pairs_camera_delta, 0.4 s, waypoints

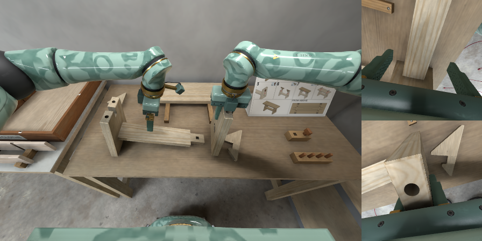R 154 -16 493, 1 61 79, 99 9 -8, 28. L -109 -16 502, -19 59 78, 1 80 -60, 101. Base. Head 0 52. Camera 1329, 0 -61 -79

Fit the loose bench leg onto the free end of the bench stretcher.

R: position x=-12 y=+6 z=+16 rotation rx=+0.3 ry=-4.1 rz=-4.7 grip=-10 | L: position x=+0 y=+0 z=+0 rotation rx=-0.1 ry=-0.1 rz=+0.0 | base forward=+0 left=+0 turn_left=+0.0
